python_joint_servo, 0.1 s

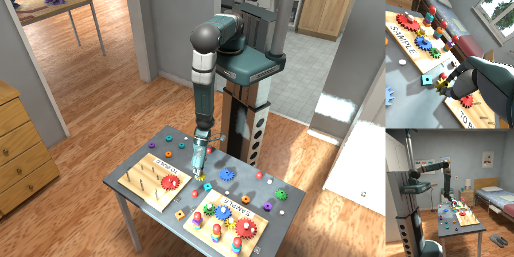R joints -34 70 117 -44 0, 415 261 80, 0 0 -100, 83 56 0, 8, tips 15 30 124, 16 61 125, 7 45 63. Torso joints 859. Base. Camera 852 863 1020, -42 -61 -67, -82 57 -2
arm.servo_j([-0.600, 1.216, 2.042, -0.760, 0.006])
arm.gripper.move(0.008)
arm.move_thumb(0.015, 0.030, 0.124)
arm.move_index(0.016, 0.061, 0.125)
arm.move_middle(0.007, 0.045, 0.063)
torso.move(0.859)
base.move(0.000, 0.000, 0.000)

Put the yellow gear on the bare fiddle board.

arm.servo_j([-0.476, 1.199, 2.009, -0.710, 0.006])
arm.gripper.move(0.000)
arm.move_thumb(0.016, 0.042, 0.121)
arm.move_index(0.018, 0.048, 0.121)
